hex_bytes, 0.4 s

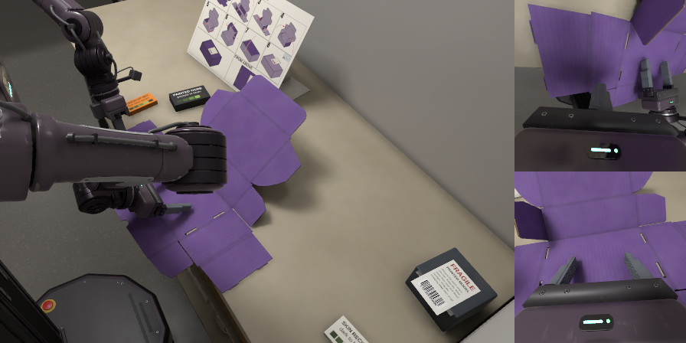R -152 807 616, 71 54 46, 54 0 -84, 90. L -296 775 752, 26 89 -38, 55 -46 -70, 0. Base. Camera 1665, 4 76 65, 100 -6 0

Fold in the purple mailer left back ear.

8007FC8018008008002E95AD5C08E19628537F2FFF800800800
